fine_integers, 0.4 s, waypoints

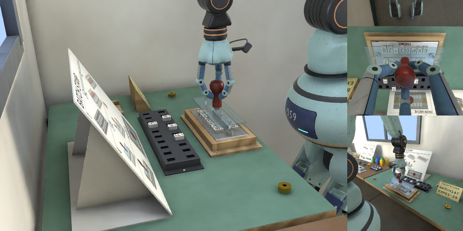R 318 -19 938, -1 -1 -100, 55 84 -1, 17, tips 0 -18 146, 15 8 146, -13 8 146. Base. Camera 741 941 1307, -27 -88 -38, -95 32 -5
31832,-1871,93815,-9008,-30051,132,1708,0,-1787,14585,1455,811,14609,-1297,772,14602,0,0,0

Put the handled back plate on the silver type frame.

31842,-1871,93287,-9008,-30048,134,1833,100,913,12985,-1645,-1289,12009,1784,-1120,11922,-21,5,0
